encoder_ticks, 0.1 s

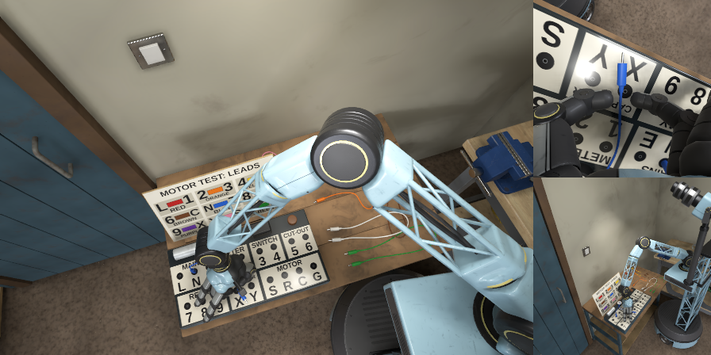R joints -43 63 35 94 -27 43 -32, 254 633 63, -28 -7 -96, -47 88 8, 22, tips 0 -24 157, 30 124 157, 0 22 160, -30 125 157. Torso joints 522. Camera 108 483 1172, 42 0 -91, -14 -99 -6
1561,2762,2451,3119,1740,2539,1680,22,0,-24,157,30,124,157,0,22,160,-30,125,157,522

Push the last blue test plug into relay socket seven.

1558,2768,2447,3118,1737,2532,1681,22,0,-24,158,30,125,157,0,21,160,-30,125,157,522
